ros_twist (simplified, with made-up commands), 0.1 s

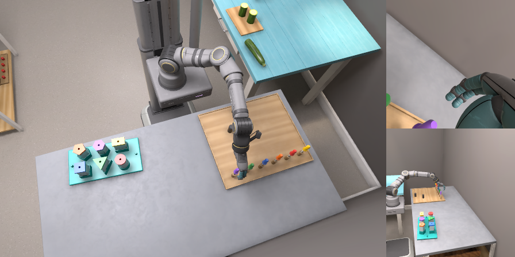R 631 120 964, 0 0 -100, 96 -26 0, 59, tips 13 3 104, 20 75 105, 6 75 105. Base. Camera 822 -198 1988, -38 17 -91, 33 94 4

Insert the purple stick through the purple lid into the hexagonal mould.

twist: {linear: {x: -0.002, y: -0.002, z: -0.037}, angular: {x: 0.00, y: 0.00, z: 0.00}}
gripper: {position: 0.056}
thumb: {thumb_x: 0.000, thumb_y: 0.033, thumb_z: 0.000}
index: {index_x: 0.001, index_y: -0.026, index_z: 0.001}
middle: {middle_x: 0.000, middle_y: -0.030, middle_z: 0.000}
cmd_vel: {linear: {x: 0.000, y: 0.000}, angular: {z: 0.00}}
